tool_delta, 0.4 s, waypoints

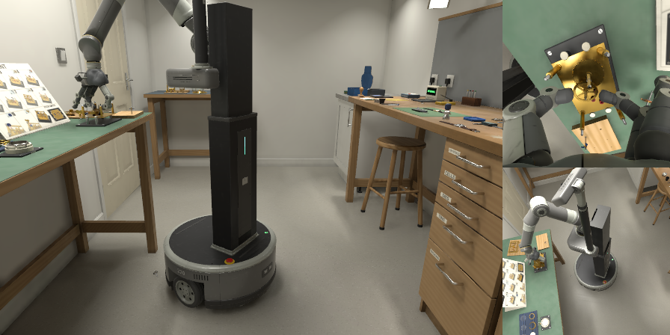R -697 183 1500, -2 100 0, -91 -1 41, 41, tips 0 -33 157, 30 119 162, 0 32 161, -30 119 162. Base. Camera 1130, 0 30 96, 100 0 0

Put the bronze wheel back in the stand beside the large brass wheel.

R495518468500500515499t500500500i500506495m500501500r500504496
